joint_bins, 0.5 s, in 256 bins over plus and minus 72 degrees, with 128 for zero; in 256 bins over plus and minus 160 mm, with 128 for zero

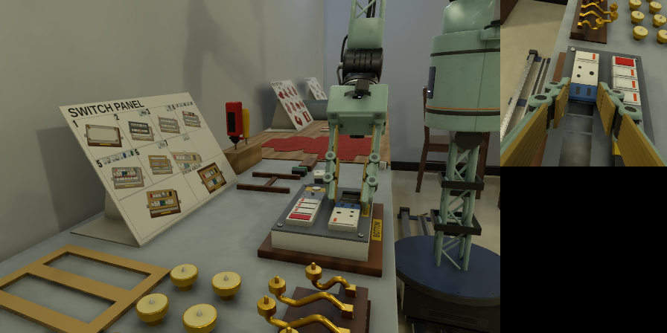R joints -64 70 104 -30 -41 4, 344 893 83, -1 73 -68, 100 1 0, 44. Torso joints 345. Base. Camera 284 1505 304, 38 -89 -26, -92 -38 -5

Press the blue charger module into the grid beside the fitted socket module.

128 126 130 127 128 129 78 128 128 128 128
